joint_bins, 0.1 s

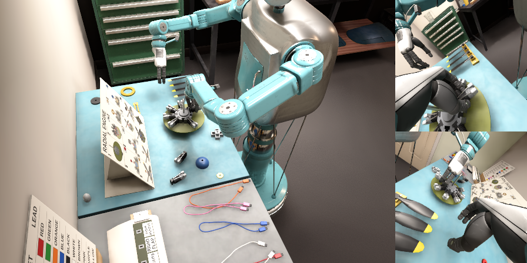R joints 41 51 -35 101 86 -75 -45, 455 -241 113, 0 0 -100, 26 97 0, 52, tips 15 13 124, 21 80 126, 4 80 125. L joints 80 21 -100 106 73 -49 9, 354 -36 70, -12 9 -99, -17 98 11, 18, tips 15 -30 124, 21 -64 125, 4 -64 125. Torso joints 336. Base. Camera 627 930 962, -20 -66 -72, -96 27 2

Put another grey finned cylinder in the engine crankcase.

128 128 128 128 128 128 128 138 128 128 128 128 128 128 128 128 128 128 128 128 128 128 128 128 11 127 138 132 128 122 130 128 125 129 128 128 128 128
